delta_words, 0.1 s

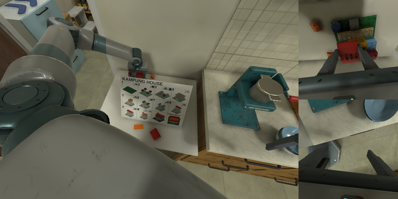R 515 490 51, 0 100 0, 83 0 -56, 128. L -73 709 653, 2 96 29, -100 0 7, 63. Base. Head 34 58. Camera 800, 0 85 53, 100 0 0

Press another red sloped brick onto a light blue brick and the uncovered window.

R right 0 L down 1 tipaway 0 close 10 B500500500
